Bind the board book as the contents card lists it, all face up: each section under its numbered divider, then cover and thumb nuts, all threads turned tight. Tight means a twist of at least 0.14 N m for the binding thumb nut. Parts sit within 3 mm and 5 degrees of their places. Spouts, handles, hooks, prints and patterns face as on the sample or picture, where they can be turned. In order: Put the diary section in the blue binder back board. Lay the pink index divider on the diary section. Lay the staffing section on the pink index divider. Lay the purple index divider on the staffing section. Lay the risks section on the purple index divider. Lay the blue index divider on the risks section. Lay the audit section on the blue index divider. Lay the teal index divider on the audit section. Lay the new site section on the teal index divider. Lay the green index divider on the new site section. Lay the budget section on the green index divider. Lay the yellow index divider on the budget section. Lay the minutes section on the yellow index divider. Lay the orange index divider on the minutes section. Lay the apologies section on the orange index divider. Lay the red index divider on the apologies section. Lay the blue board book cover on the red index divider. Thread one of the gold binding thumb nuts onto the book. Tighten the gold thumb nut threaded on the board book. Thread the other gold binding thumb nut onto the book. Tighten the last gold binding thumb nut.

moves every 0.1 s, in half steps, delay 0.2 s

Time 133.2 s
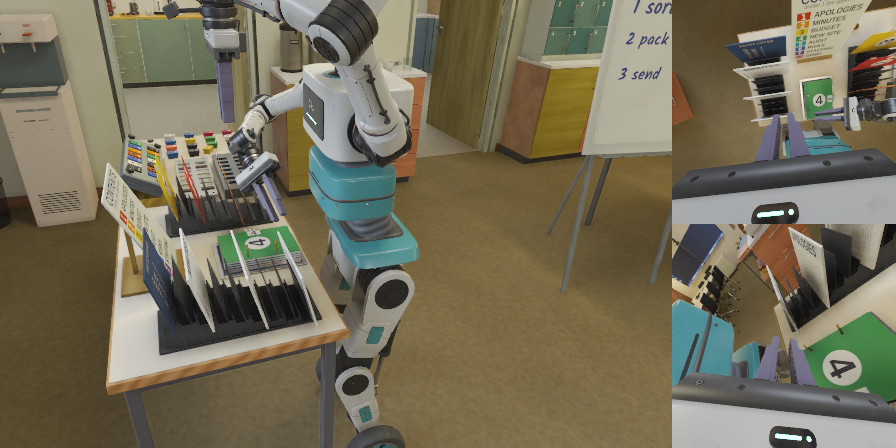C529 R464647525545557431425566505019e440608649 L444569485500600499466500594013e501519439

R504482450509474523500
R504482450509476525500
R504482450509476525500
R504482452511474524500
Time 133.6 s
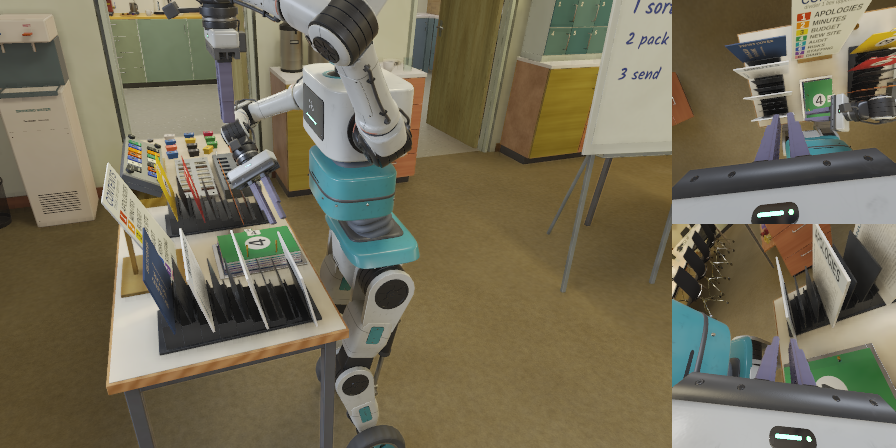C529 R465644515547568444416553495019e426607627 L444569485500600499466500594013e501519439

R504482452511474524500
R504484452509474523500
R503488458508478521500
R502492466506482519500
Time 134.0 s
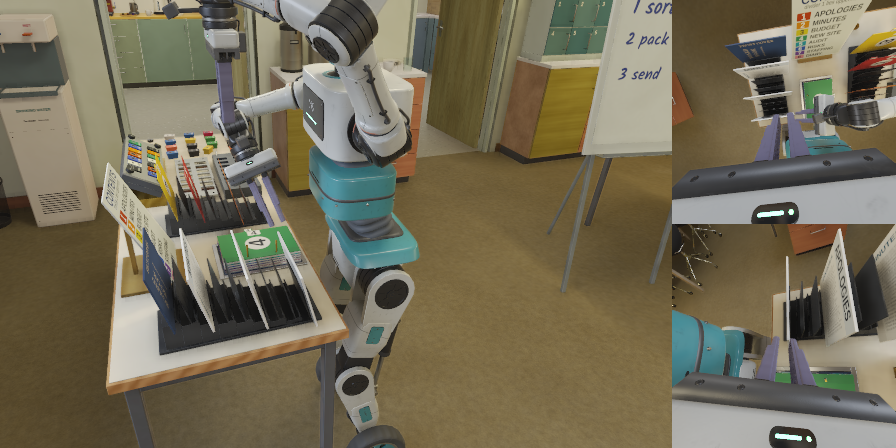C529 R466639503541582461409536479019e417600603 L444569485500600499466500594013e501519439

R503504474504486515500
R506518485503490508500
R509534493502494504500
R512548501500498502500
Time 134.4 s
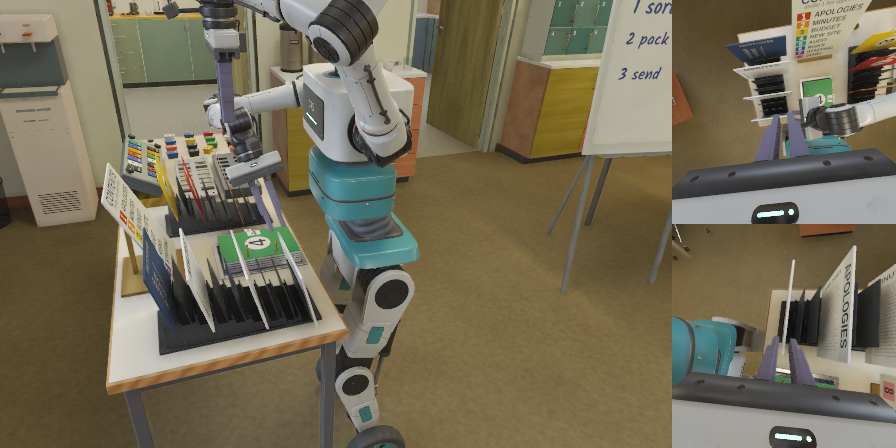C529 R466639496536588470409526469019e417593586 L444569485500600500466500594013e501519439

R512546503
R508534503
R504520502
hold
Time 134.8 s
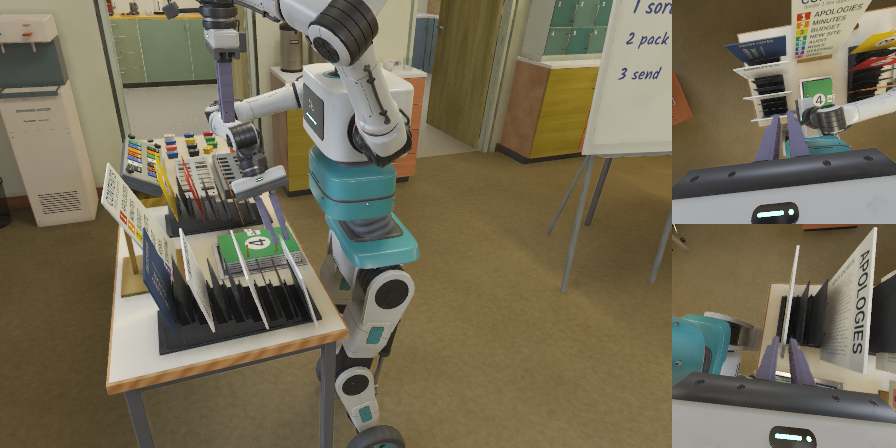C529 R469648496535589471409524466019e418597584 L444569485500600500466500594013e501519439

hold
hold
R500500500500500500482
hold
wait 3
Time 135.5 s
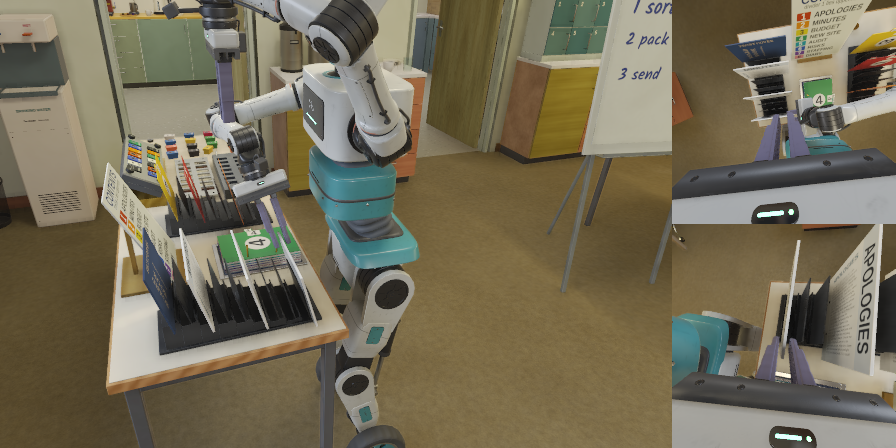C529 R469650496534589471409524466019e418598585 L444569485500600500466500594013e501519439

hold
R498492498
R494476497
R492462497
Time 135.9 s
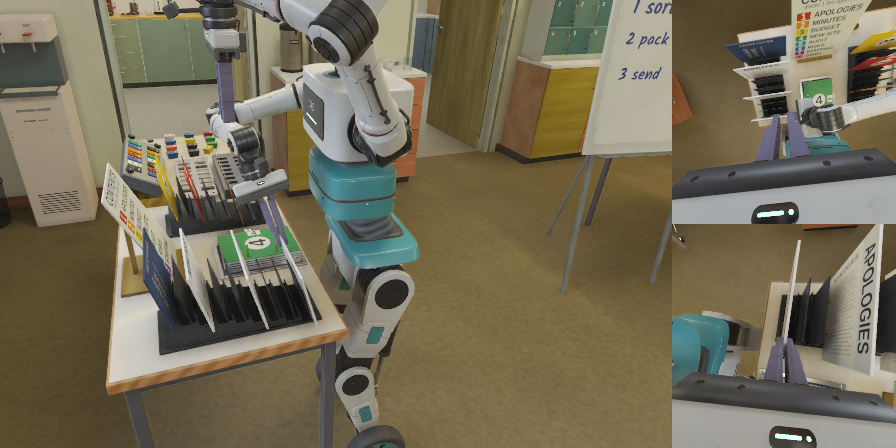C529 R469650496535589471409524466004e418598585 L444569485500600500466500594013e501519439

R492454497
R494456499497504496500
R495466505493510489500
R499476510490516483500
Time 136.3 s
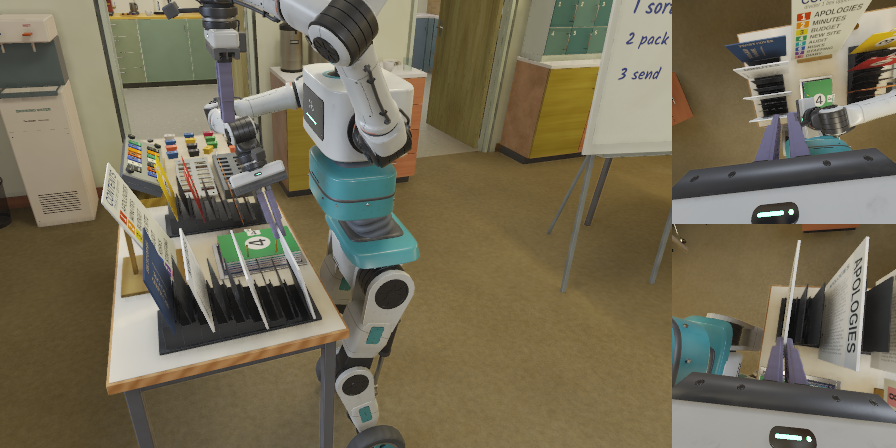C529 R468643495534589471409524467004e417594584 L444569485500600500466500594013e501519439

R500480514489520476500
R500482520487522474500
R499486524485522474500
R498490530485522474500
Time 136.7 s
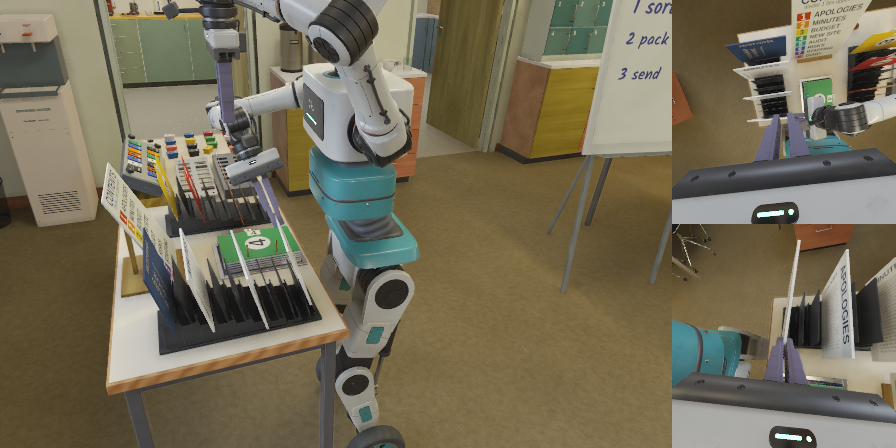C529 R467636497541582461409534475004e417597594 L444569485500600500466500594013e501519439

R496494536487524474500
R491496541489524474500
R488498547489522474500
R486500549487522474500
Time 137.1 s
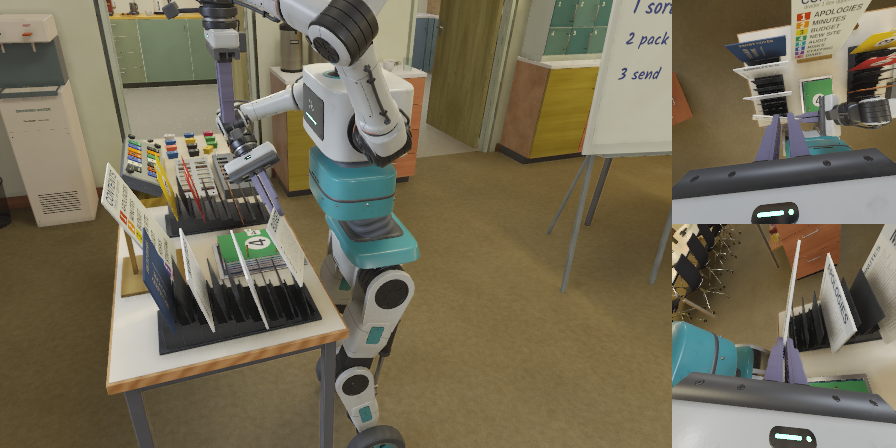C529 R466634504547568444414549487004e421606614 L444569485500600500466500594013e501519439

R484500548487524474500
R482500548487524474500
R480502548487522474500
R482502548487522474500
